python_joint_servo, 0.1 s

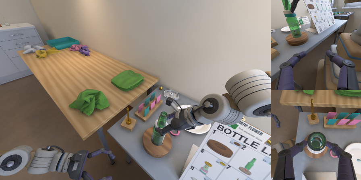R joints 113 26 -110 124 -45 -11 -142, 382 -53 180, 28 45 -85, 85 -53 0, 50, tips 0 -33 146, 0 34 146. L joints 9 70 -58 125 -14 15 119, 220 137 77, 16 -93 -34, -99 -17 0, 55, tips 0 36 146, 0 -36 147. Torso joints 407. Base. Head 10 40. Camera 113 16 585, 75 13 -64, 17 -99 0
right.servo_j([1.973, 0.448, -1.925, 2.165, -0.790, -0.200, -2.480])
right.gripper.move(0.050)
right.move_thumb(0.000, -0.033, 0.146)
right.move_index(0.000, 0.034, 0.146)
left.servo_j([0.150, 1.228, -1.021, 2.181, -0.243, 0.265, 2.070])
left.gripper.move(0.055)
left.move_thumb(0.000, 0.036, 0.146)
left.move_index(0.000, -0.036, 0.147)
torso.move(0.407)
base.move(0.000, 0.000, 0.000)
head.move(0.173, 0.698)

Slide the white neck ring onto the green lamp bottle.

right.servo_j([1.971, 0.448, -1.926, 2.164, -0.791, -0.199, -2.480])
right.gripper.move(0.058)
right.move_thumb(0.000, -0.038, 0.146)
right.move_index(0.000, 0.039, 0.146)
